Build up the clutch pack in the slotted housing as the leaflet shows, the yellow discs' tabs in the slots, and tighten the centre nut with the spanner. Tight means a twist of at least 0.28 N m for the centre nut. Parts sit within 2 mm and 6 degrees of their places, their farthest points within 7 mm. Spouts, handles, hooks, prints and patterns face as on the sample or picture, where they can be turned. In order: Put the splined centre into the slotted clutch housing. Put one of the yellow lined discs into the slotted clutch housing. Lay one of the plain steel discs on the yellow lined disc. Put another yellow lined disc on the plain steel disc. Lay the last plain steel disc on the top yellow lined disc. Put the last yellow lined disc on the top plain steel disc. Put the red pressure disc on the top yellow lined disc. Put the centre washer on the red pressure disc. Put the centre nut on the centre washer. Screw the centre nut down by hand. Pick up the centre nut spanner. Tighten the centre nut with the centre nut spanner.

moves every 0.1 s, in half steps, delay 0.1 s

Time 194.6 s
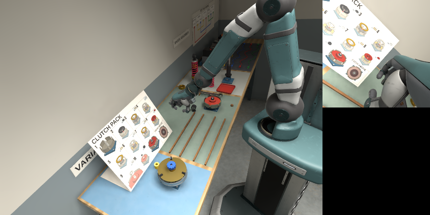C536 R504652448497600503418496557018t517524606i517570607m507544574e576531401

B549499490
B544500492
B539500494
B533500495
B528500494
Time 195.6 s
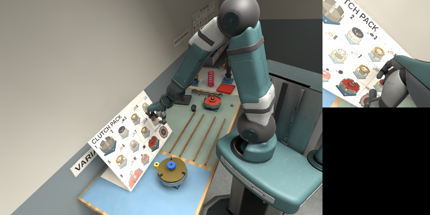C536 R477652432497600503421496561018t517524606i517570607m507544574e546531383

B499500484
B500500472
R500500500 B500500460
R500500500500502500500 B500500450
R502500501 B500500442
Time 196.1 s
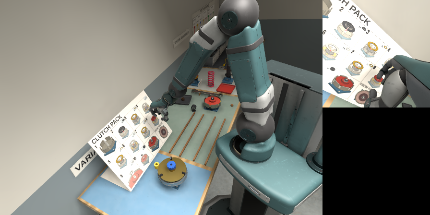C536 R481652439497600504425496566018t517524606i517570607m507544574e547531385

B500500434
B500500427
B500500422
R500500502 B500500420
B500500419
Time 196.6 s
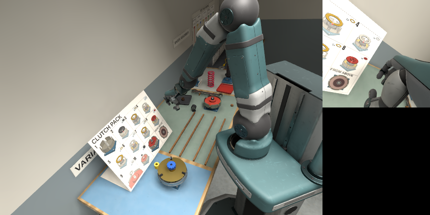C536 R499652461498600504444496583018t517524606i517570607m507544574e550531392

B500500419
B500500421
B500500425
B500500431
B500500438
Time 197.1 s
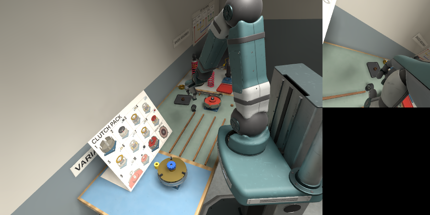C536 R526652480499600504470496595018t517524606i517570607m507544574e555531399

R500500498500500500500 B500500447
B500500456
B500500467
B500500478
B500500490
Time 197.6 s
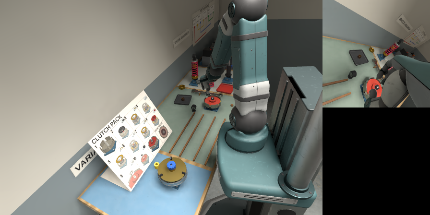C536 R546652487500600504488496599018t517524606i517570607m507544574e559531403

R498500501
hold
hold
hold
R501506515500502500500i500501500
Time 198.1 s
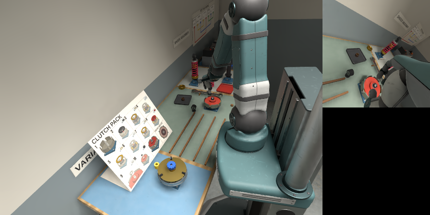C536 R547652488500600504490496599018t517524606i517570607m507544574e560531403

R502514529501504502500
R507524547500506504500
R510530562500510506500
R512538579502518510500
R514544589504524516500
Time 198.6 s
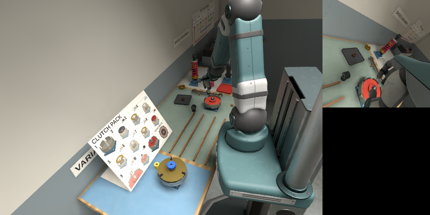C536 R548656497498600504495496600019t517524606i517571608m507544574e559534413

R515548593503528518500
R516548594503528520500
R518546594506530521500
R518546594506530521500
R518548594506528521500
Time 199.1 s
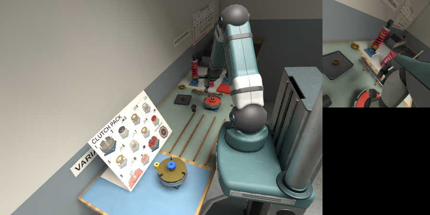C536 R551668521483598508519495598019t517524606i517571608m507544574e560548435

R516548594506528521500
R516548594505524519500
R514546591504520516500
R513542581504516511500
R512538566503510507500
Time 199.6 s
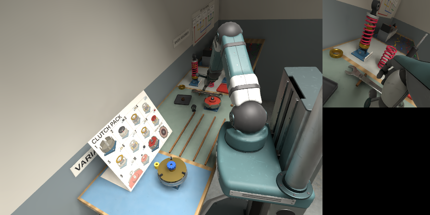C536 R554679543470594516540497592019t517524606i517571608m507544574e562566452

R508534544
R506530521503502501500
R502520506
R502508499
hold
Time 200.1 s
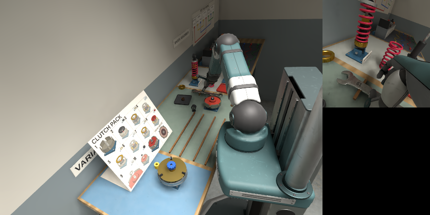C536 R556689555466592519546498589019t517524606i517571608m507544574e563578458

hold
hold
hold
R502498499
hold
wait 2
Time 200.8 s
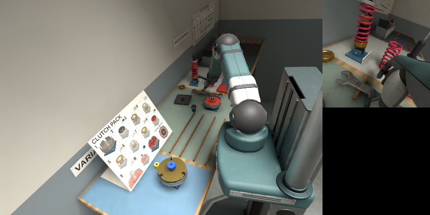C536 R556689555466592520546498589019t517524606i517571608m507544574e563578458

R502510499
R504520499
R508532499500502500500
R508540499t500501500i500499500
R506538500t500503499i500497499m500500499
R502530499t500503500i500497500m499500500
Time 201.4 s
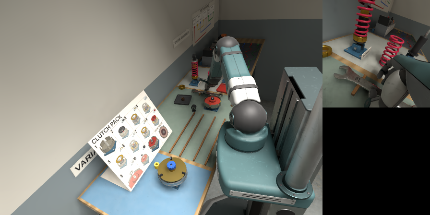C536 R557694555467592520547498588019t517524606i517571608m507544574e563582460

R500520500t500503499i500497499m500500499
R500514500t500501500i500499500m500500501
R500508500t500501499i500498499m500500499
Rt500498501i500501501m500500501
Rt500501500i500498500m500500499
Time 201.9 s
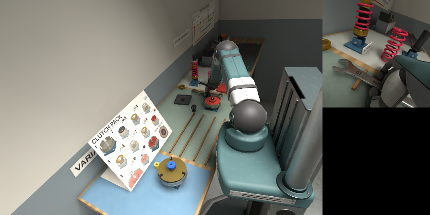C536 R558700555467592520547498588014t517527606i517567607m506544574e563586462

Rt500499501i500500501m500500501
hold
hold
Rt501505500i501495500
R500500500
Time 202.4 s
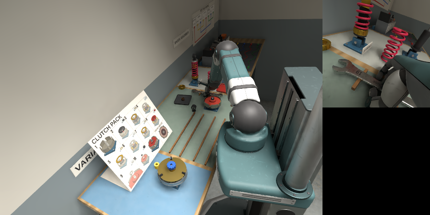C536 R558700555467592520547498588014t517526606i517567608m506543574e563586462

hold
Rt500498500i500495500
Rt500499499i500498499
Rt500504497i501495497m500500498
Rt501510495i502492495m500500497
Rt501511496i502491496m500500497
